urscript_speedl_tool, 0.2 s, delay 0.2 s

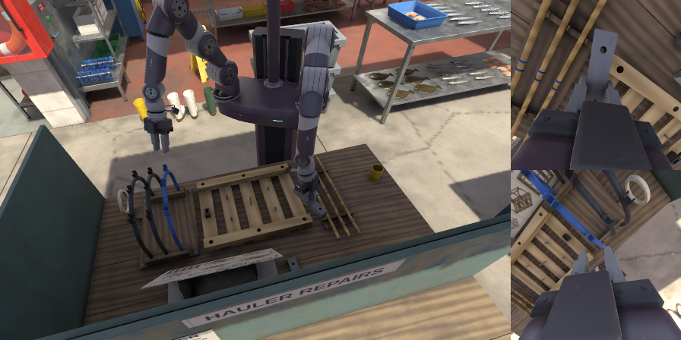R -403 698 747, -11 94 -31, -93 1 36, 32. L 182 930 644, 16 96 -21, -80 0 -60, 34. Base. Camera 1033, -4 75 66, 100 5 0

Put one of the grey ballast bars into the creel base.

speedl(in_tool([0.000, 0.002, 0.000, 0.00, 0.00, 0.00]), a=5) # right
rq_move(168) # right
speedl(in_tool([-0.191, 0.131, -0.037, -0.14, -0.01, 0.54]), a=5) # left
rq_move(191) # left
set_base([0.000, 0.000, 0.00])
